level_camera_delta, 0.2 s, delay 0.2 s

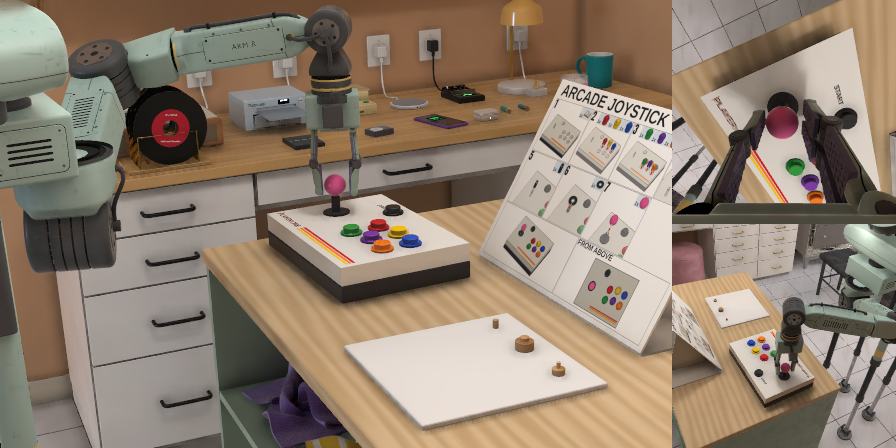R -23 492 1738, 0 100 0, 100 0 1, 42. Base. Camera 602, -1 31 95, 100 5 0

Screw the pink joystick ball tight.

R500499500500398500500 B500500500
